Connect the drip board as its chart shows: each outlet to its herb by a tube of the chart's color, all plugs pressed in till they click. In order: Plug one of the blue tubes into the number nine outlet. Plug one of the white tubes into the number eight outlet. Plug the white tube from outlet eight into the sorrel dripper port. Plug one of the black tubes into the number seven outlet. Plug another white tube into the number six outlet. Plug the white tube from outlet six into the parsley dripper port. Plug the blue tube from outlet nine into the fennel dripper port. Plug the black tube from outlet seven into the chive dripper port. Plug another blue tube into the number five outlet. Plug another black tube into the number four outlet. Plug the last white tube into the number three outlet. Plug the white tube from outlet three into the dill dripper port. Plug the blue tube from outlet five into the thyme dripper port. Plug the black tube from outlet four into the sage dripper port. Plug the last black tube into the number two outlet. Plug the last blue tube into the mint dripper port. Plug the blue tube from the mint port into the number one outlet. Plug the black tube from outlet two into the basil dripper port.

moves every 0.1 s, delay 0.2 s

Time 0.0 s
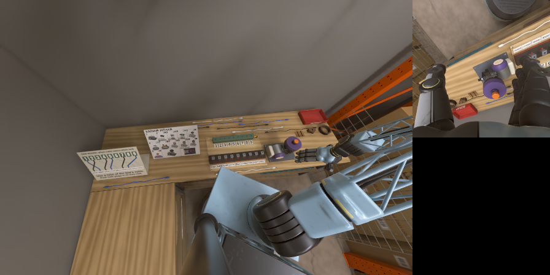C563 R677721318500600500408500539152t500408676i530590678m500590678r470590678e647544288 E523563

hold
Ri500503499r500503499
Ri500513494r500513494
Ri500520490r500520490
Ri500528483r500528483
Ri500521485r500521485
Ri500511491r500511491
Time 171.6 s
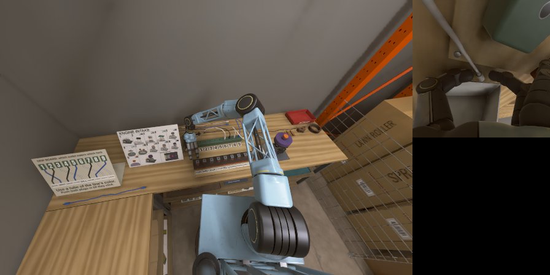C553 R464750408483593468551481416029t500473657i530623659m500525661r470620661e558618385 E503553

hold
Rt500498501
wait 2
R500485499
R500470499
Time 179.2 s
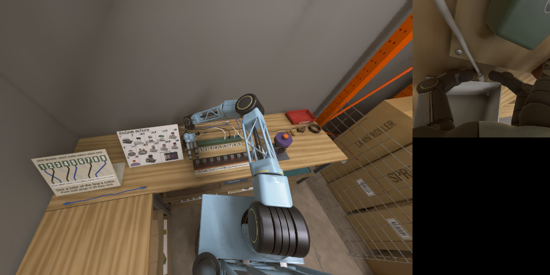C553 R463750408483593468552481417030t500471658i530625656m500525660r470625657e558618385 E503553

R498471497
R499484498
hold
R500500500
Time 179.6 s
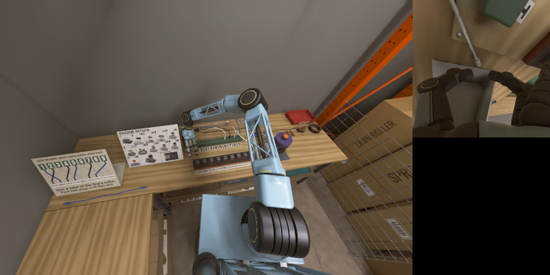C553 R462737407483593468552481416030t500472658i530625657m500525660r470625657e560609384 E503553

hold
R500502500500499500500t500501500m500499500
R500513501500496501500t500501499i500499501m500498499
R499524502499493503500t500504498i500496504m500493497r500497503
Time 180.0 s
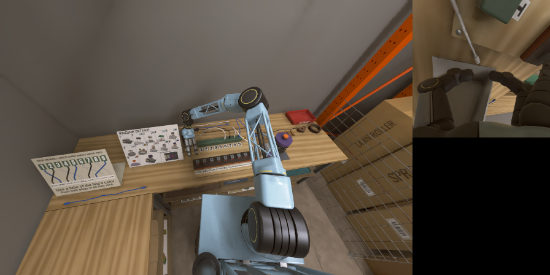C553 R462736406483593468552480417029t500472658i530625657m500525660r470625657e560609384 E503553

R499529502498491504500t500501500i500499500m500499500r500499500
R500528501499492503500t500503499i500498501m500495499r500498501
R500522500t500500501i500502498m500503502r500502498
R500515499e496507500
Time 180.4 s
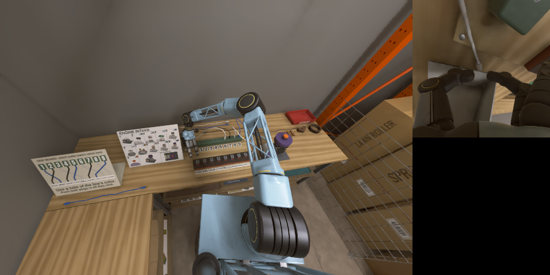C553 R461744407483592465560481422023t500475657i530622659m500521658r470623659e559618385 E503553

R501507500e498501500
R501504499500499500500e498501500
Rt500498502e498502500
hold
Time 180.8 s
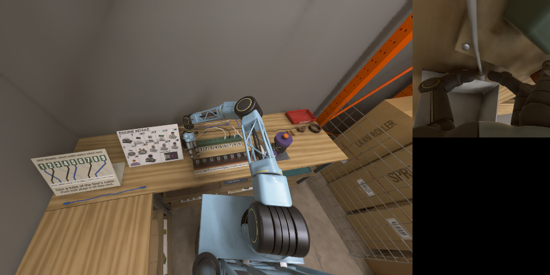C553 R461751407483592464563482424024t500476656i530624657m500523660r470625657e558623386 E503553

Rt500497503
R501500500t500496504
R500498500
R500498501t500496504
